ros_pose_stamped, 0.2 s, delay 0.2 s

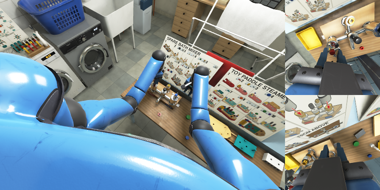R 603 -112 130, 0 0 -100, -50 -86 0, 28. L 583 134 168, 0 0 -100, -75 -66 0, 33. Base. Camera 90 25 868, 44 18 -88, 39 -92 0
right_pose: {position: {x: 0.6026, y: -0.1123, z: 0.1298}, orientation: {x: 0.965, y: -0.261, z: 0.000, w: 0.002}}
right_gripper: {position: 0.0285}
left_pose: {position: {x: 0.5831, y: 0.1342, z: 0.1677}, orientation: {x: 0.910, y: -0.414, z: -0.002, w: 0.001}}
left_gripper: {position: 0.0334}
base: {forward: 0.0000, left: 0.0000, turn_left: 0.000}

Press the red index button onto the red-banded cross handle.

right_pose: {position: {x: 0.6024, y: -0.1122, z: 0.1299}, orientation: {x: 0.965, y: -0.261, z: 0.000, w: 0.002}}
left_pose: {position: {x: 0.5828, y: 0.1349, z: 0.1696}, orientation: {x: 0.910, y: -0.414, z: -0.003, w: 0.000}}
left_gripper: {position: 0.0505}
base: {forward: -0.0001, left: 0.0000, turn_left: 0.000}
